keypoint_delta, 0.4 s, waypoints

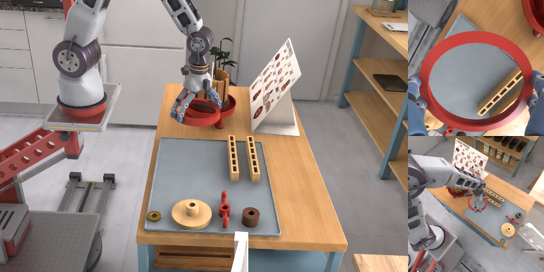R 10 683 1258, -1 100 0, 78 1 63, 126, tips 19 -83 140, 18 84 139, -18 84 139, -18 -84 140. Base. Camera 859, 3 53 85, 100 -5 0

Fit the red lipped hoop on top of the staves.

R521435607485501523514501479t499533509i500445509m500447509r500556509 B500500500
